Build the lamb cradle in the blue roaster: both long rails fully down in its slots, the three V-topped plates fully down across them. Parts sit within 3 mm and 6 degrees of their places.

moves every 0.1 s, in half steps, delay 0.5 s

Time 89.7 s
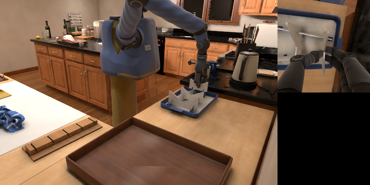C523 R605616545507599510562488577000t500490674i515510676m485510676e504486505

R499514503
R499514503
R499510503e502518492
R499506503
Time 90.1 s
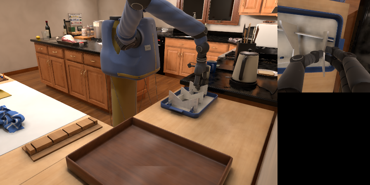C523 R605621545507599510562487577000t500489674i515510676m485510676e505488504

R499502503
hold
hold
hold
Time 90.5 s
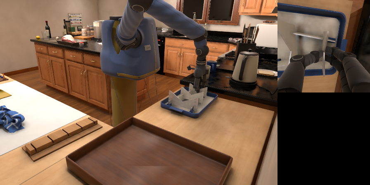C523 R605625545507599510562487577000t500489674i515510676m485510676e507490503

hold
hold
R499498503t500510495i500491496m500491496
Rt500499500i500499500m500499500
Rt500499500i500501500m500501500
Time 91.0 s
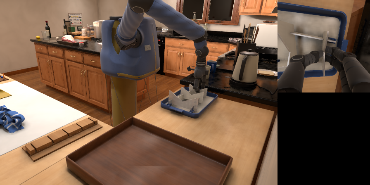C523 R605626545507599510562487577000t500489674i515510676m485510676e507491502

Rt500499500i500502500m500502500
R499490503
R499476503t500499500i500502500m500502500
R499454503t500488501i500511501m500511501
R499434503t500486502i500512501m500512501
R501414502t500490502m500510501e474466515
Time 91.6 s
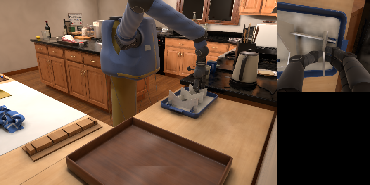C523 R605626546507599510562487577002t500487674i515511676m485511677e507491502

R500398504i500505501e469460518
R499396503t500499501e471458521
R501404502e475462521
R501424502e482472517
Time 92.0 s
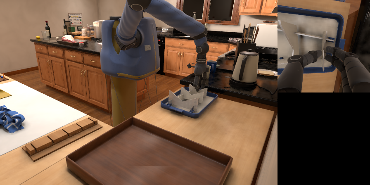C523 R605619545507599510562487577015t500480675i515518677m485518677e505489503

R502446503m500501500e489480513
R500468504e495490507
hold
R499496503
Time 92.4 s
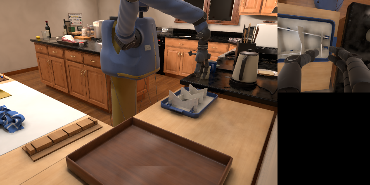C523 R605598545508599510562487577029t500474677i515525678m485525678e498479507

hold
hold
hold
Rt500499500
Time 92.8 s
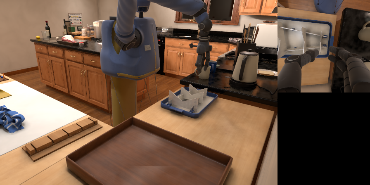C523 R605588546508599511562487577029t500473677i515525678m485525678e495474511

hold
hold
hold
hold
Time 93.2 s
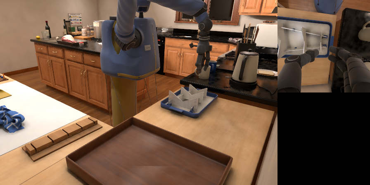C523 R605588545507599511562487577029t500473677i515525678m485526678e495474511

hold
hold
hold
hold
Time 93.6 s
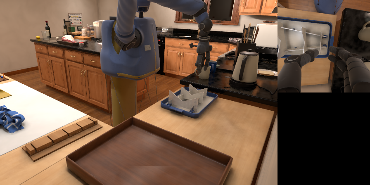C523 R605588545507599511562487577030t500473677i515525678m485526678e495474511

done
